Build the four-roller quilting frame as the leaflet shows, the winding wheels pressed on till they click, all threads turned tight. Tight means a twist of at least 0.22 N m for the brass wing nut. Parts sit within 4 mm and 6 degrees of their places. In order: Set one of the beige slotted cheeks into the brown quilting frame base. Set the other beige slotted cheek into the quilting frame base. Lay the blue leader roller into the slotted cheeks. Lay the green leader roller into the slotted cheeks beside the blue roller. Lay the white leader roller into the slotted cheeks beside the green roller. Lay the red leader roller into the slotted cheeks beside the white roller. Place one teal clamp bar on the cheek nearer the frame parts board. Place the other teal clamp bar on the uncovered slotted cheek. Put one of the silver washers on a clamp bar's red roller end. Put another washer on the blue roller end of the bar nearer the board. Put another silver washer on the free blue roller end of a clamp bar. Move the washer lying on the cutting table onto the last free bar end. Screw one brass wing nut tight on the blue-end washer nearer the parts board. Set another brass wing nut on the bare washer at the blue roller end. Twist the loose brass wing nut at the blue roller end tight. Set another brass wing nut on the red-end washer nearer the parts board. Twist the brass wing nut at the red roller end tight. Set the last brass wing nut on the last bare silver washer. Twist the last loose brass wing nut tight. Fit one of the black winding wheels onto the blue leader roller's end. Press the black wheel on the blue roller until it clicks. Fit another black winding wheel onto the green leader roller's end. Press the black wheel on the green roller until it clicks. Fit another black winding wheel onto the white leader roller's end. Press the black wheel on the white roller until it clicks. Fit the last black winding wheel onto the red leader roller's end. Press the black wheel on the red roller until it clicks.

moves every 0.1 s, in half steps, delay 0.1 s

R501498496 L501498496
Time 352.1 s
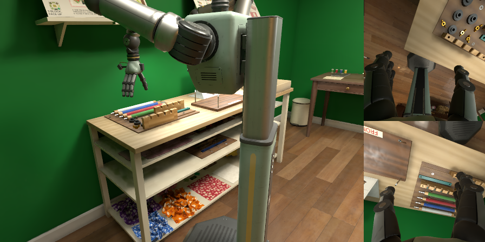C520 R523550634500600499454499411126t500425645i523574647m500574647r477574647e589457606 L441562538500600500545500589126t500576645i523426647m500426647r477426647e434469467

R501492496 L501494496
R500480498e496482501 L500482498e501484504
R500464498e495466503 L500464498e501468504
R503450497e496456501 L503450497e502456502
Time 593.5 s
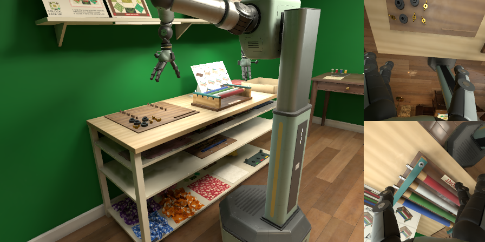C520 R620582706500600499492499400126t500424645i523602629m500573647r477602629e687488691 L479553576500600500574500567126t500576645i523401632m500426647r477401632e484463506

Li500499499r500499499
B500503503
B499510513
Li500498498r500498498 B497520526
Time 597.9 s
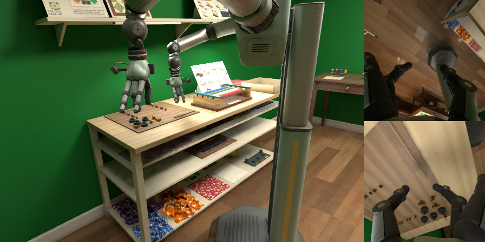C520 R487596610500600498525498403048t500459646i523602629m500524647r477602629e550496640 L465553441500600500526500597058t500542645i523400631m500466647r477400631e507463384

R468514479498508500500t500511500 Lt500490499i500500499m500517496r500500499
R469514481498508500500t500512500 Lt500498500i500498498m500499500r500498498
R471514481500510500500t500503499m500495499 Li500497497m500498501r500497497
R472516479500510502500t500511497i500496503m500483494r500497503 L502498498t500499500m500491502
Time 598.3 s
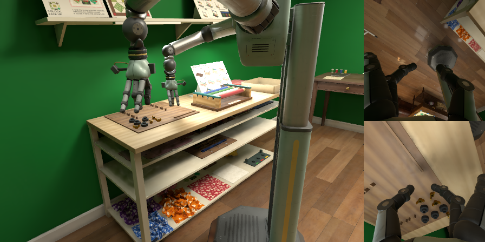C520 R480599605501600497519497402034t500470646i523602629m500522647r477602629e543499635 L465553441500600500526500597044t500536645i523402633m500474646r477402633e507463384

R470516479500508502500t500503499i500501500m500501500r500501500
R471514481500508500500t500502500m500502501
R469514481500508500500t500502501m500509503r500501499e466504470 L502496500
R469516481500508500500
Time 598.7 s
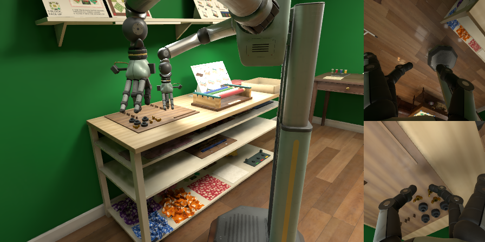C520 R473603601501600497512497401026t500474644i523603629m500518646r477602630e537502630 L465553441500600500526500597050t500535645i523402633m500467647r477401633e507463384

R469514481500510502500
R471514481500510502500r500502498
R471516481500508500500r500503497
R472516479500508500500
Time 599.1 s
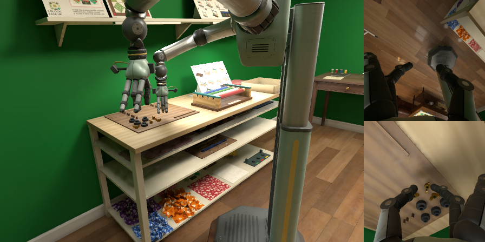C520 R466606597500600497505497400027t500476645i523603629m500521647r477600631e530503624 L465552441500600500526500597050t500535645i523402633m500467647r477401633e507463384

R473516482500508500500
R477516485500506502500
R486512491500504502500 L504496501
R495510495
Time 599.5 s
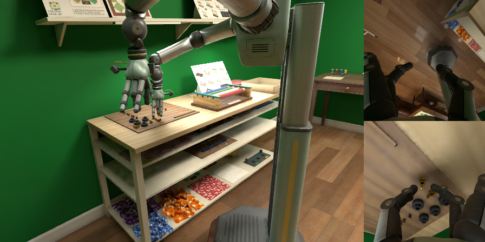C520 R460610593500600497500497400027t500477645i523603629m500521647r477601631e525506617 L465552440500600500526500597050t500535645i523402633m500467647r477401633e507463384

R500508500500502500500
R502508500
R502506500
hold
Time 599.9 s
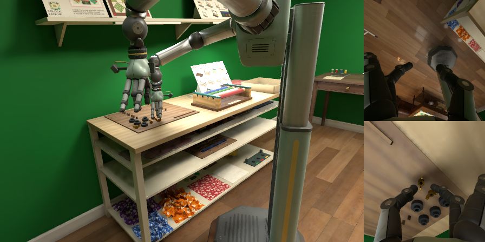C520 R459612592500600496499496400027t500477645i523603629m500521647r477601631e524508615 L465552441500600500526500597050t500535645i523402633m500467647r477401633e508463384

hold
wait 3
R503496503 L504496501
L506496501
hold
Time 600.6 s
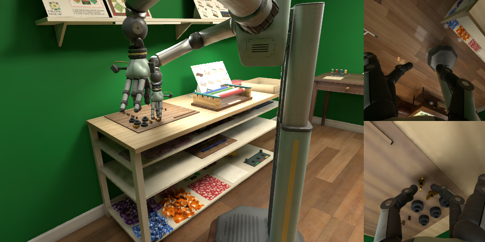C520 R460612593500600497499497400027t500477645i523603629m500521647r477601631e524508615 L465552441500600500526500597050t500535645i523402633m500467647r477401633e508463384

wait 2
R502500500
R499502504
R497506505500498500500
R496506507
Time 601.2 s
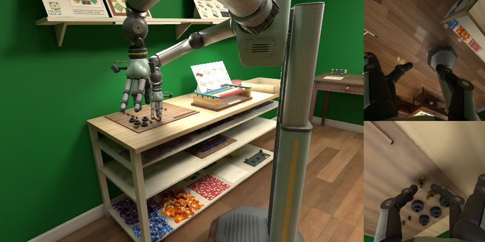C520 R459613593500600497499497400027t500477645i523603629m500521647r477601631e524508614 L465552441500600500526500597050t500535645i523402633m500467647r477401633e508463384

R496506507
R497506505
R500508502
R502510500
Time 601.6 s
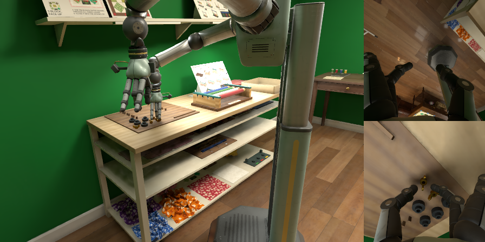C520 R458614594500600497500497400027t500477645i523603629m500521647r477601631e523509613 L465552441500600500526500597050t500535645i523402633m500467647r477401633e508463384

R504510501
R504510501
R504510501
R504510501
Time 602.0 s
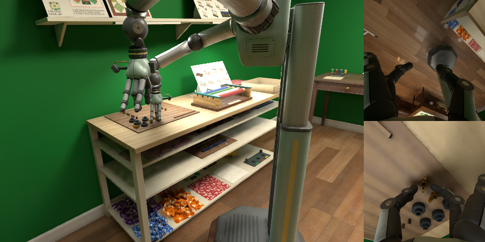C520 R458617594500600497500497400027t500477645i523603629m500521647r477601631e522510611 L465552441500600500526500597050t500535645i523402633m500467647r477401633e508463384

R502510500
R502510500
R502510500
R502510500
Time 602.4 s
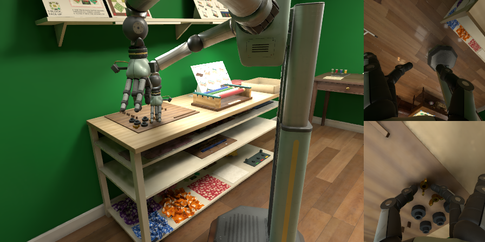C520 R458619594500600497500497400027t500477645i523603629m500521647r477601631e522512610 L465552441500600500526500597050t500535645i523402633m500467647r477401633e508463384

R502498500
hold
hold
hold
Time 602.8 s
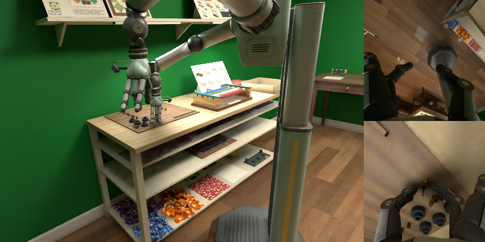C520 R457620594500600497500497400027t500477645i523603629m500521647r477601631e522512610 L466552441500600500526500597050t500535645i523402633m500467647r477401633e508463384

R504498501
hold
Rm500499500r500502498
Rt500504500m500496500
Rt500505500m500495500
Rt500505500m500495500
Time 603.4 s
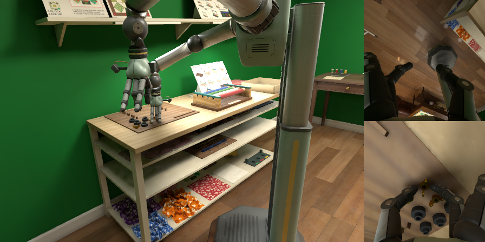C520 R457620594500600497500497400024t500478645i523603629m500519647r477600632e522512610 L465552441500600500526500597050t500535645i523402633m500467647r477401633e508463384

Rt500505500m500495500
Rt500505500m500495500
Rt500501500m500498500
Rt500504498i500498502m500493497r500502498
Rt500507497i500494505m500487495r500499501
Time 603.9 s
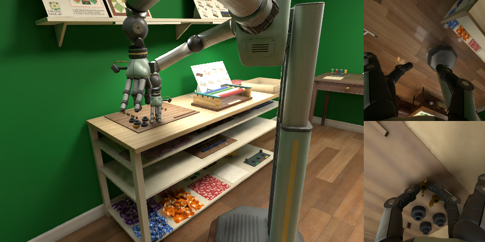C520 R458620594500600497500497400014t500483645i523603629m500515647r477600632e522512610 L465552441500600500526500597050t500535645i523402633m500467647r477401633e508463384

R504494501t500511496m500484493r500495504
R504486501t500510496i500494505r500493505
R505472505500496500500t500511496i500494505r500493505
R510454510498490500500i500494505m500485493r500493505
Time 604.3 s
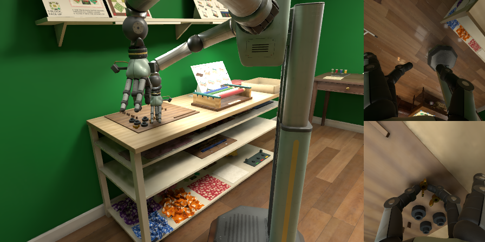C520 R458619594500600497500497400012t500484645i523597633m500513646r477595635e522512611 L465552441500600500526500597050t500535645i523402633m500467647r477401633e508463384

R524442530498478500500t500509497i500493505m500487495r500493504
R543442555500462500500t500505498i500494504m500492497r500493504
R557446576500448502500i500498502m500493497r500496502
R569452589500438502500t500506498i500497502m500491496r500495502
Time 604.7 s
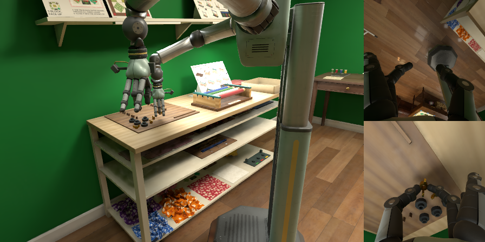C520 R462608601501600496517496401012t500484644i523590639m500513646r477586641e527504620 L465552440500600500526500597050t500535645i523402633m500467647r477401633e508463384

R573460596500432500500t500507498m500489496r500495503
R573462596500430500500t500508497i500499501m500487495r500495503
R572460594500430500500t500509497m500486494r500495502
R573458596500430500500t500510496m500484493r500498501e567454541
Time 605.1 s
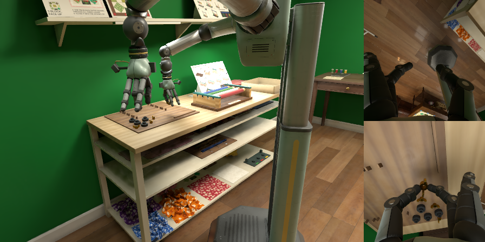C520 R477599621502600497561496421012t500484645i523586642m500513646r477582644e542495635 L466552441500600500526500597050t500535645i523402633m500467647r477401633e508463384

R573460596500430502500r500498500
R573462596502430502500r500499500
R576466594502432500500
R573470596502430500500
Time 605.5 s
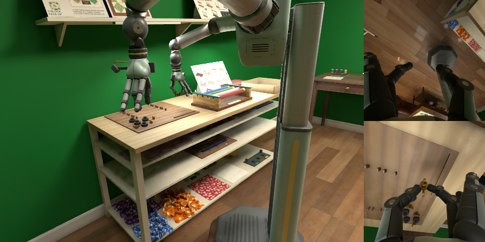C520 R492591642503600498592497462011t500484644i523589640m500513646r477578645e558487644 L466552441500600500526500597050t500535645i523402633m500467647r477401633e508463384

R573476596500428500500
R575480598500428500500
R574482594502432500500
R572484592502432500500
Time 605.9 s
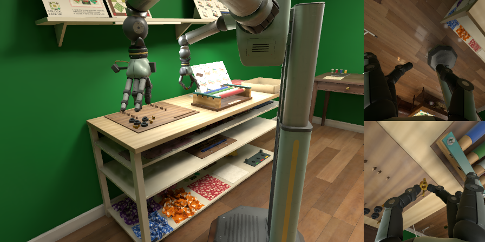C520 R508586663503600499599497513011t500484644i523589640m500513646r477577645e572483649 L466552441500600500526500597050t500535645i523402633m500467647r477401633e508463384

R556488572502444500500
R540490550502460500500e516490501
R523496526500478500500
R508502510t500508497m500487495
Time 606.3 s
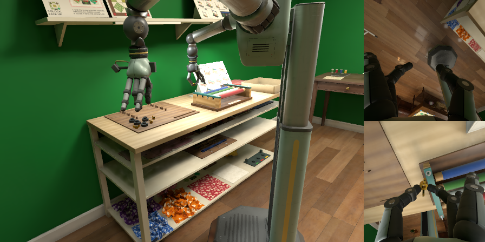C520 R521583679503600501585497552011t500484644i523589640m500513646r477577645e580482650 L466552441500600500526500597050t500535645i523402633m500467647r477401633e508463384

R502506498t500505498m500492497
Rt500504499i500501499m500494498r500503499
R502498498502500500500i500502498r500504498
Rr500505498
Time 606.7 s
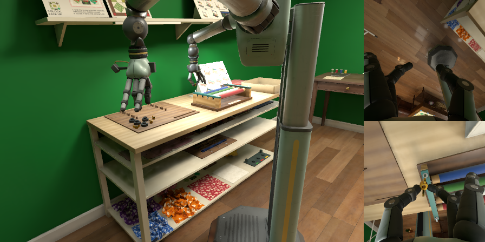C520 R521584681503600500583497555012t500484644i523589640m500513646r477578645e580482650 L465552441500600500526500597050t500535645i523402633m500467647r477401633e508463384

Ri500499500r500504498
R502502498i500496502
R502510500498500498500
R503518505497500495500i500496502r500501499
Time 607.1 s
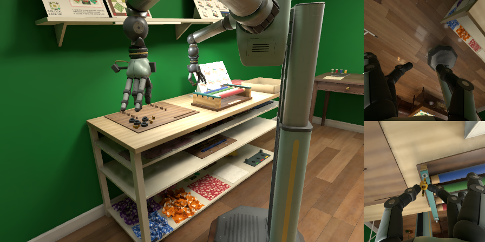C520 R522585681503600501583497555012t500484645i523588640m500514646r477583643e580482650 L466552441500600500526500597050t500535645i523402633m500467647r477401633e508463384

R503526507497500495500e468518497
R505526505e480518498
R504516501498500500500e486512497
R504506499
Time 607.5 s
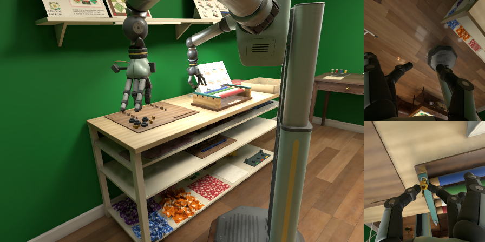C520 R522590682506600499583495555012t500484645i523585641m500514646r477584642e576485649 L465552441500600500526500597050t500535645i523402633m500467647r477401633e508463384

hold
hold
hold
hold
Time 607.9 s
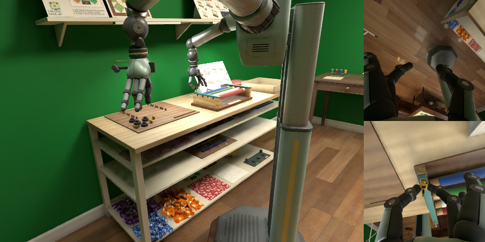C520 R522591682506600498583496555012t500484645i523585641m500514646r477584642e575486649 L466552441500600500526500597050t500535645i523402633m500467647r477401633e508463384

hold
hold
R501496496
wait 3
R502500498
R504504501
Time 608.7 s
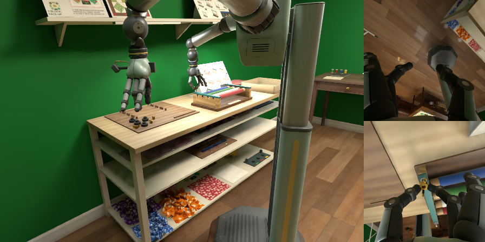C520 R522591682506600498583496555012t500484645i523585641m500514646r477584642e575486649 L466552441500600500526500597050t500535645i523402633m500467647r477401633e508463384

R504508501
R502510498
R502508498
R502496498t500505498i500499501m500492497
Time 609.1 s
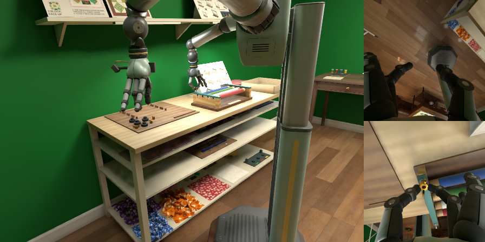C520 R522593682506600498583496555012t500484645i523585641m500514646r477584642e575486649 L466552441500600500526500597050t500535645i523402633m500467647r477401633e508463384

Ri500497502m500491497r500499501
Rr500498502
Ri500497502r500497502
Ri500497501
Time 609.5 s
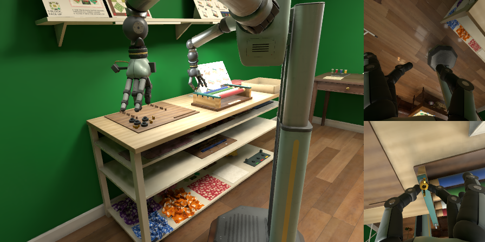C520 R522592682506600498583496555011t500485644i523583643m500513646r477583642e575486649 L466552441500600500526500597050t500535645i523402633m500467647r477401633e508463384

hold
Rt500504499i500499500m500494498
R500494498i500502499r500501499
R500486498i500503499r500502499
R501470494502500500500i500503499r500503499
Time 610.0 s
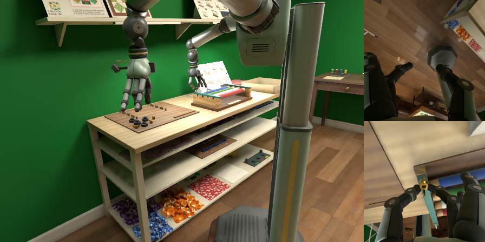C520 R522592682506600498583496555011t500484645i523580644m500513646r477581644e575486649 L466552441500600500526500597050t500535645i523402633m500467647r477401633e508463384

R504460493
R504456493502502502500
R504464493
R503484495
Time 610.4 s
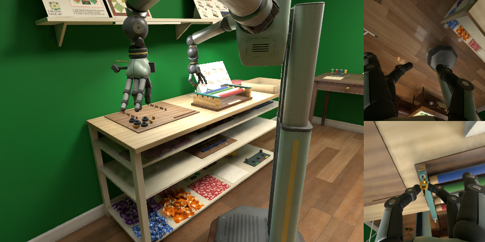C520 R522585682505600499584496555011t500484645i523583643m500513646r477584642e579484650 L466552441500600500526500597050t500535645i523402633m500467647r477401633e508463384

R502502498
hold
hold
hold
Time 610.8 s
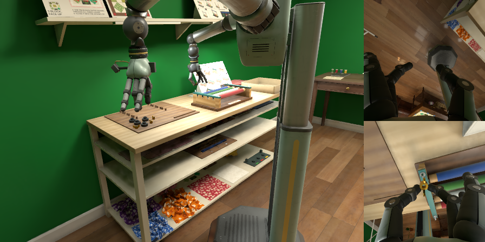C520 R523584681505600499584496554011t500484645i523583643m500513646r477584643e580483650 L466552441500600500526500597050t500535645i523402633m500467647r477401633e508463384

R501498496
R500506498
R498514498500500498500
R498524500
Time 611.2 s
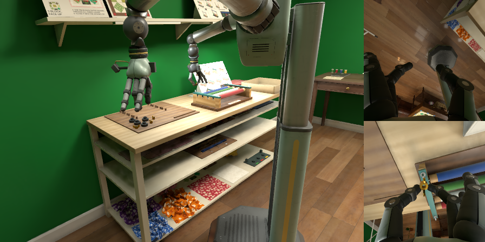C520 R523585681505600499584496554011t500484645i523583643m500513646r477584643e579484650 L466552441500600500526500597050t500535645i523402633m500467647r477401633e508463384

R498528500502500498500
R500522500502500498500
R502514498
hold
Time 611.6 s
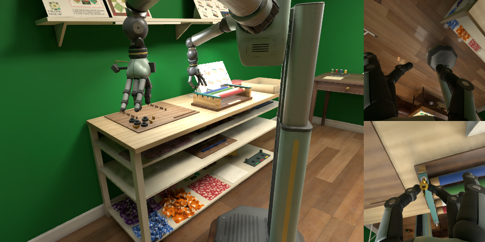C520 R522590682507600500584494555011t500484645i523583643m500513646r477584643e576486649 L465552441500600500526500597050t500535645i523402633m500467647r477401633e508463384

hold
hold
R501500496
R501504496
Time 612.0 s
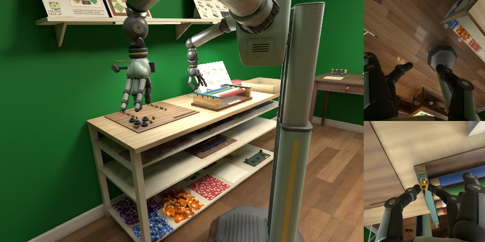C520 R522591682507600500584494555011t500484645i523583643m500513646r477584643e576486649 L466552441500600500526500597050t500535645i523402633m500467647r477401633e508463384

R502508498
R502508498
R502508498
R502508498
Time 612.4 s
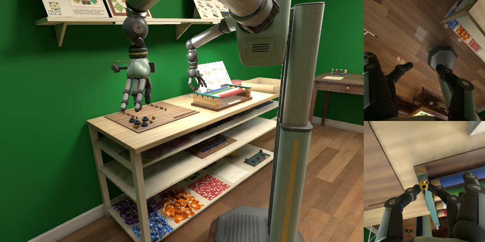C520 R522593681507600500584494555011t500484645i523583643m500513646r477584643e575487649 L466552441500600500526500597050t500535645i523402633m500467647r477401633e508463384

R502508498
R502508498
R502504498
R500502498t500505498i500501499m500493498r500500499
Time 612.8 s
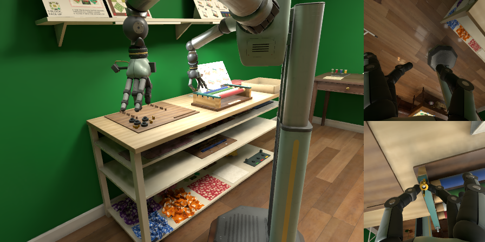C520 R522595681507600500584494555011t500484645i523583643m500513646r477584643e574487649 L466552441500600500526500597050t500535645i523402633m500467647r477401633e508463384

R502498498t500507497i500498500m500490496r500499500
Ri500497501r500498501
Rt500506498i500496502r500496502
Ri500497502r500495502
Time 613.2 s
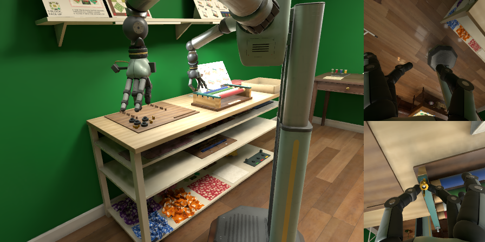C520 R522595681507600500584494555010t500485644i523581643m500513646r477583643e575487649 L466552441500600500526500597050t500535645i523402633m500467647r477401633e508463384

hold
hold
R500498500t500504499m500495498
Rt500501500i500501499m500499500r500502500
Rt500499500m500501500
